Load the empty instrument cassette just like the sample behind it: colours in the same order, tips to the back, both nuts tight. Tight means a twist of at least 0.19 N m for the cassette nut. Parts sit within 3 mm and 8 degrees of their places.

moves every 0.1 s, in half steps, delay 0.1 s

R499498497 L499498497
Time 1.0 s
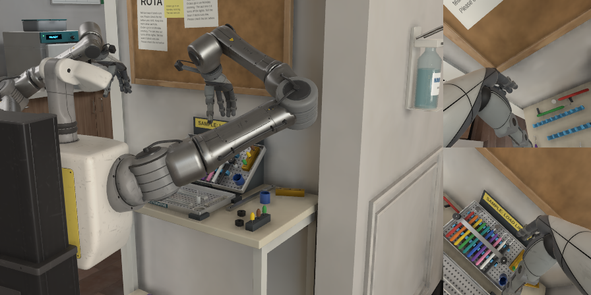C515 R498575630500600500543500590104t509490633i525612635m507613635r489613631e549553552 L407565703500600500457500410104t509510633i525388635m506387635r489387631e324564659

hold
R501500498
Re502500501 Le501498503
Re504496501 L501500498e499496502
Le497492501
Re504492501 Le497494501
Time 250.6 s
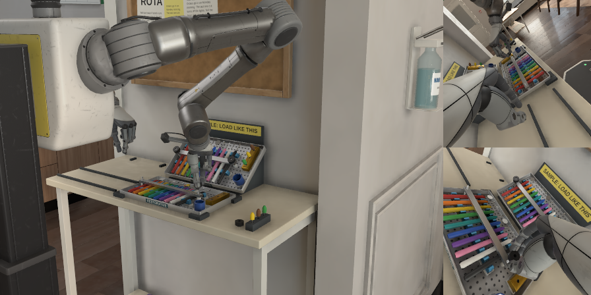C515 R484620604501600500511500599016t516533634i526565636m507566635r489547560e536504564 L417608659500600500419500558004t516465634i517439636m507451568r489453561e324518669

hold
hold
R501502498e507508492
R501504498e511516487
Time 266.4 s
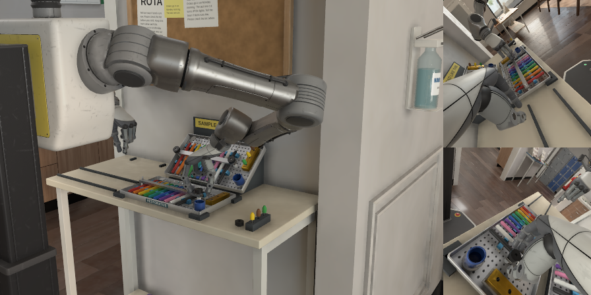C515 R485625603500600500405500530039t514524634i525579635m507579635r489543571e548547527 L417608659500600500419500558004t516465634i517439636m507451568r489453561e324518669

R498498499500390500500
R498498499498390499500
R499498497499390497500
R499498497499390497500
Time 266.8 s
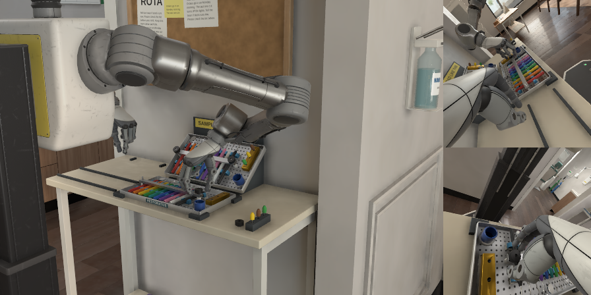C515 R484625604499600501411499454039t514524634i525579635m507579635r489543571e542550544 L417608659500600500419500558004t516465634i517439636m507451568r489453561e324518669

R501500498499390497500
R501500498499390496500
R501498498499390496500
R501498498499390496500
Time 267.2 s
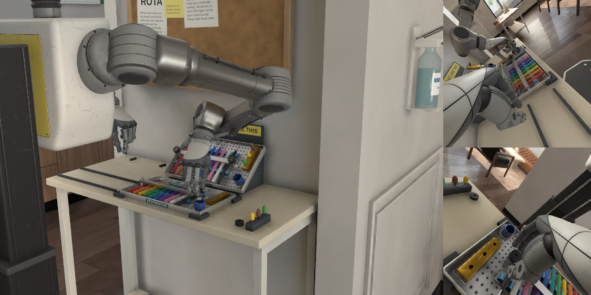C515 R484625604498600501470500405039t514524634i525579635m507579635r489543571e534546563 L417608659500600500419500558004t516465634i517439636m507451568r489453561e324518669

R501498498499390496500
R501498496501390496500
R501498496501388496500
R501498498501390496500
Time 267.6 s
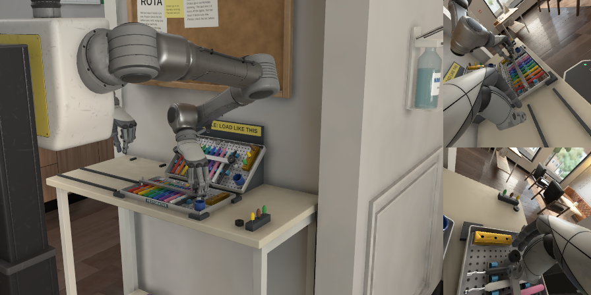C515 R484625604499600500546501411039t514524634i525579635m507579635r489543571e526539575 L417608659500600500419500558004t516465634i517439636m507451568r489453561e324518669

R501498498501390498500
R503498499501390498500
R503498499501390498500
R501498498501390498500
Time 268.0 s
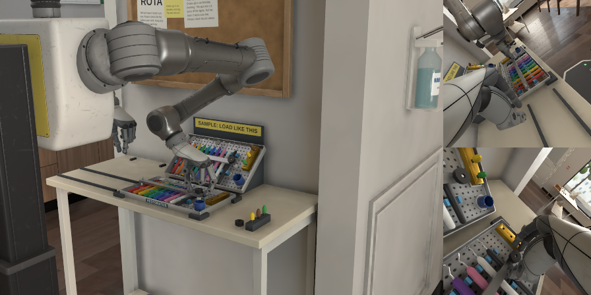C515 R484625604499600500595501470039t514524634i525579635m507579635r489543571e522529581 L417608659500600500419500558004t516465634i517439636m507451568r489453561e324518669

R499496497503390499500
R499496497503392499500e501438503
R501496496502392501500
R501498498500392500500
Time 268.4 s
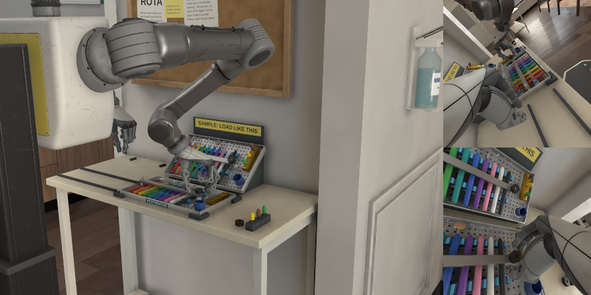C515 R484625604500600500589500547039t514524634i525579635m507579635r489543571e522518583 L417608659500600500419500558004t516465634i517439636m507451568r489453561e324518669

R499500496500402500500
R501498496502420501500
R499496496501446503500e523474472
hold
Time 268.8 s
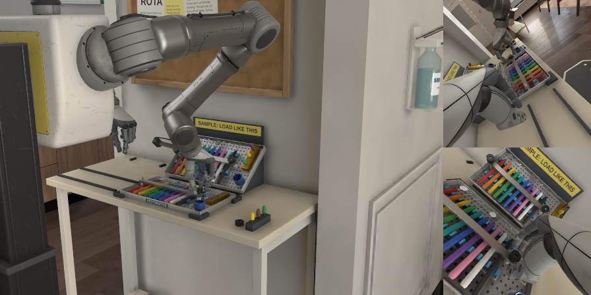C515 R485625604501600500542500591039t514524634i525579635m507579635r489543571e524507580 L417608659500600500419500558004t516465634i517439636m507451568r489453561e324518669

hold
hold
R501500498500500500500
hold
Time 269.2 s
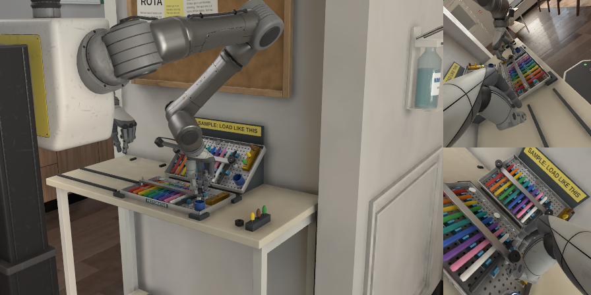C515 R484625604500600500538500593039t514524634i525579635m507579635r489543571e526505577 L417608659500600500419500558004t516465634i517439636m507451568r489453561e324518669

hold
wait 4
Rt501503500i500497500m500496500
Rt501505500i500496500m500495500
R501500496i500496500m500495500
